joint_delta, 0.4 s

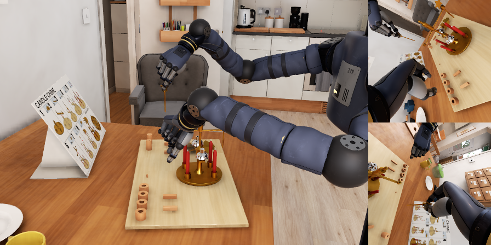R joints 69 27 -42 89 62 -77 -35, 657 -104 303, 47 -9 -88, 32 95 7, 0, tips 15 40 124, 17 54 125, 6 45 63, -10 43 56, -22 42 51. L joints 69 46 -64 90 91 -55 -57, 626 160 185, 43 -2 -90, -9 99 -7, 19, tips 15 -23 125, 15 -70 126, 7 -43 74, -10 -40 66, -21 -39 60. Torso joints 642. Base. Camera 582 1019 592, 1 -94 -35, -100 -1 1

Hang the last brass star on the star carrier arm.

R511458505484609479372500t502509497i501491497m500500500r500500500l500500500 L500500500500500500500499t500500500i500500500m500500500r500500500l500500500 B500500500
